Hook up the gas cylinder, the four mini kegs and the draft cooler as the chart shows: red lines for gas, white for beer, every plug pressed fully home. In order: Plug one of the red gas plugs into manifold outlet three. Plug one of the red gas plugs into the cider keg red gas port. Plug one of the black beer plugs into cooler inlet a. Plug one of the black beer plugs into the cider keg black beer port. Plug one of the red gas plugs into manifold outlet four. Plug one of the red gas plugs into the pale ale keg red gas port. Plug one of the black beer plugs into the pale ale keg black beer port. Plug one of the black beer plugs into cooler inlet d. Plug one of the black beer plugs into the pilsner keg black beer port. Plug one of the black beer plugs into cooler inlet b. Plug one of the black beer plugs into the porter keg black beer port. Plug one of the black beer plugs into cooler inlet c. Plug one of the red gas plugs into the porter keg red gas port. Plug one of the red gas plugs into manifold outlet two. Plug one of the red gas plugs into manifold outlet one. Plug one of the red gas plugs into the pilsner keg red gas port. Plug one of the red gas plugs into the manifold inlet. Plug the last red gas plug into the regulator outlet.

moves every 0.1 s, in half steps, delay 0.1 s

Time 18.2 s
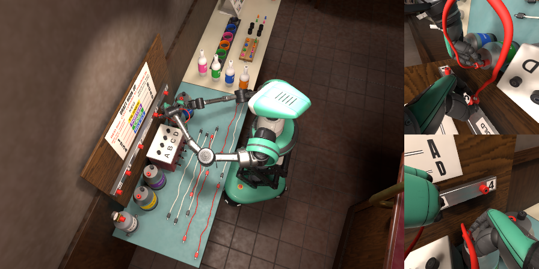C564 R436901489439569462448500585006t516531624i516559625m506545563r490543556l478542551e552897518 L419884473426568498471466411005t515467624i515439625m507455563r490457556l478458550e491850386

hold
hold
hold
hold
hold
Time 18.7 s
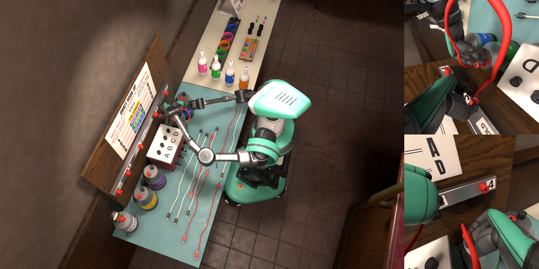C564 R436901489439569463448500585006t516531624i516559625m506545563r490543556l478542551e553897518 L419884473426568498471466411005t515467624i515439625m507455563r490457556l478458550e491850386

R501514498
R500524500 Lt506464482
R500532500
R498538499 L494500499
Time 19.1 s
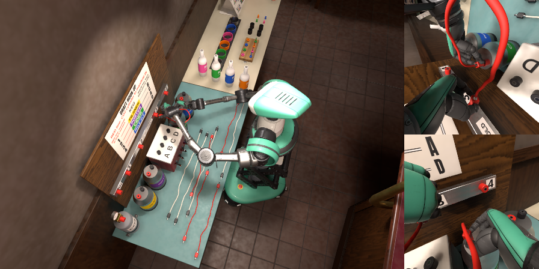C564 R436902490438569462448500585006t517531624i516559625m506545563r490543556l478542551e553898518 L419884473426568498471466411005t515467624i515439625m507455563r490457556l478458550e491850386

R498540499 L483500503
R496536500 L473500506
R496536500 L469502506
R494536499 L470502504
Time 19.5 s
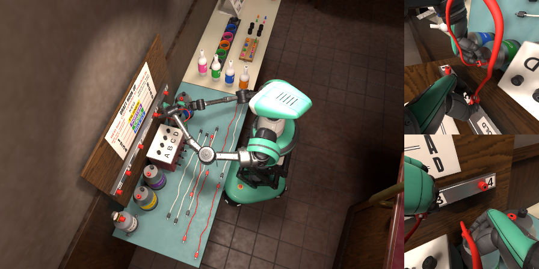C564 R436903490437568462448499585006t519531624i516558625m506545563r490543556l478542551e554898517 L417883474427568498470466411005t518467624i516439625m507455563r490457556l478458550e491850388

L467502501
R491534500 L464502502
hold
hold
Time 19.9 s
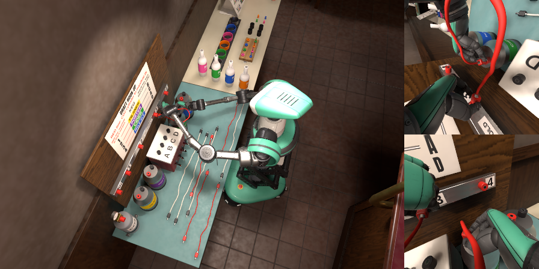C564 R436904490437568462448499585006t519531624i516558625m506545563r490543556l478542551e554898517 L416883475427568499470466411004t523467624i516439625m506455563r490457556l478458550e491850391

hold
hold
R492536499 L470504498500502500500
R492538499 L469504495499506497500
R493538497501500494500 L469506495499506497500
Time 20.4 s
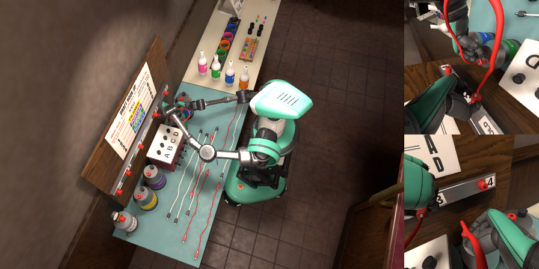C564 R436904490437568462448499585006t519531624i516559625m506545563r490543556l478542551e554898517 L416883475427569500468466412004t524466624i516439625m506455563r490457556l478458550e491850391

L469506495500504500500
hold
hold
hold
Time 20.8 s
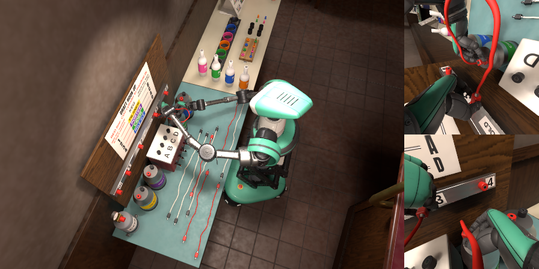C564 R436904490437568463448498585006t520531624i516559625m506545563r490543556l478542551e554899517 L416883474428570502464466413004t524466624i516439625m507455563r490457556l478458550e491850392

hold
L469506495500502500500
R493540497 L468506494498506499500
R493540497501500494500 L468506494499506497500
R493540497 L472506494498504499500
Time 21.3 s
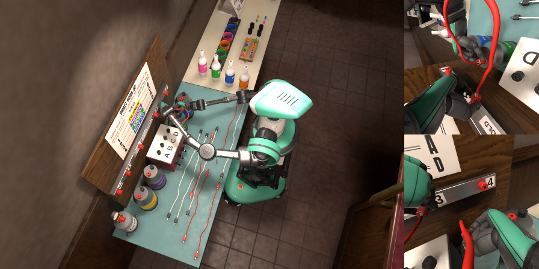C564 R436904490437568463448498585006t520531624i516559625m506545563r490543556l478542551e554899517 L415883475429570505461466415004t524466624i515439625m507455563r490457556l478458550e491850393

hold
hold
R493520497t499527489i505473487 L486506498502486505500t497474489i505528488
R495502498498500490500t499510498i501490497e494492504 L499506502502474510500t499491497i502510497
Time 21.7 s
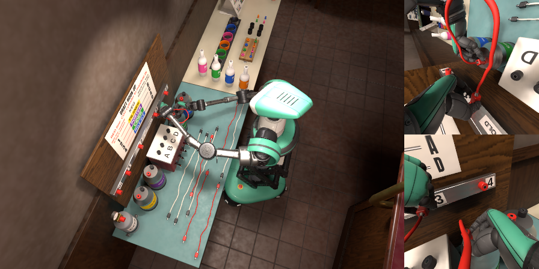C564 R437904490436568463447497585006t520531624i516559625m506545563r490543556l478542551e554899517 L415883474430571505459466415003t524465623i515438625m507455563r490457556l478458550e492850394

R495500496t500499500i500501500 L499504502503478508500t501500500i500499500
R497502497t501499500i500501500 Lt501500500
Rt502499499i500502500 L496502498t501500499i499498500
R501502498t501498500i500502500 L500500500t500501500i499499500
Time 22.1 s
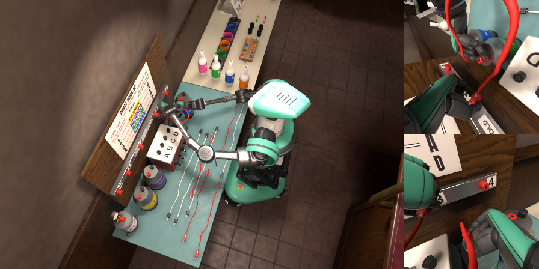C564 R436904489439570462447500585010t519529624i516561626m506545563r490543556l478542551e553898518 L415883474426568498471466411007t524468624i516436626m506455563r490457556l478458550e491850390

R510500507t500495500i500506500m500500502r500499501l500499501 L505484504t499506500i500495500m500500502r500501501l500501501
R524498515501500498500t498490500i500513499r500499502 L513464510500498500500t495514500i500488500m500499504r500501502l501503503
R544494524503498497500t496489500i499516499m500499507r500498506l501498505 L535444509502494501500t493515500i500485499m500501504r500502506l500502504
R558490528507498494500i499511500m500500506r500499504l501499504 L560438503502488501500i500491500m500502508r500501504l501502506e501470468
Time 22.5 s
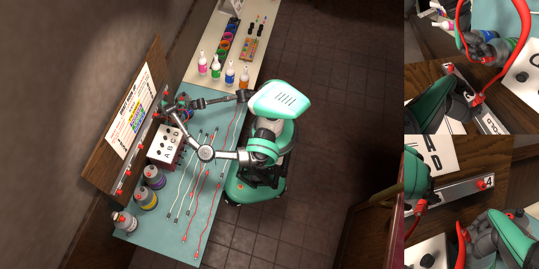C564 R439903491440570462447500585021t519522624i516570625m506545564r490542557l478541552e555899519 L416879476426568498471466410020t521476624i515428626m507455566r490458557l478460552e491848390

R562486523513496490500i499504500m500500506r500498507l501499506 L583442487504482502500t496505500i500497500m500502507r500503504e501468444
R559480511517492486500m500499505r500499505 L592454471505476502500t497501500i500501500r500502504l501500504
R554482502521490483500t499500500i500499500m500499504l500499504e507488529 L589472448505474502500m500499503l500500502
R547480497521490483500r500500502l500500502e502480525 L576478429505472502500i500501500l500500502
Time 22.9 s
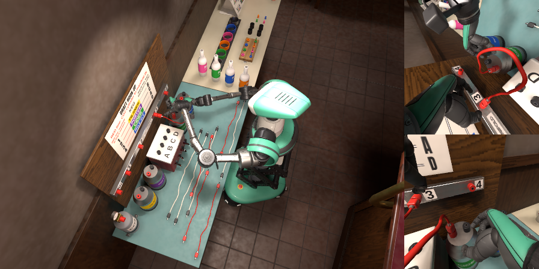C564 R452901495446578467444496583030t516516624i515577625m506544572r490540565l479539558e561900526 L433868472426566490484468406029t516484624i515422625m506457573r490461563l479461558e492843381

R546488494521490483500l500500501 L561490411505472502500r500499502
R546496490521492483500 L548498401505474502500
R544506489522492481500 L540502395504474500500
R543514486522490481500 L537506394504474500500
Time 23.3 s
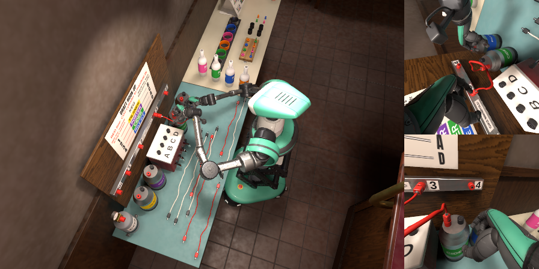C564 R461899494457587476438491578029t515516624i515577625m506544574r490540566l478539559e561897530 L445866454427565480502472404029t515484624i515423625m507456574r490460565l478461559e495842364

R541520486522490481500 L534514395504472502500
R540526485521490483500 L529522395505472502500
R540530485521492483500 L525532395505472502500
R539532487521492483500 L520542395504472502500
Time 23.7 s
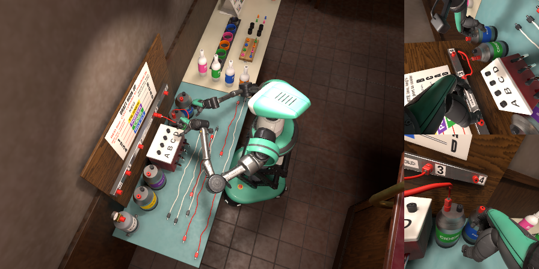C564 R470904492470594487432488572029t515516624i515577625m506544574r490540566l479539559e561896531 L451868433430565469520477405029t515484624i515423625m507456574r490460566l478461559e503844346

R536534488521490483500 L514552399504474502500
R535534489521490483500 L510558404505474502500
R536536492521492483500e500496504 L508564409505474502500
R536536492521492483500 L505568410504474502500
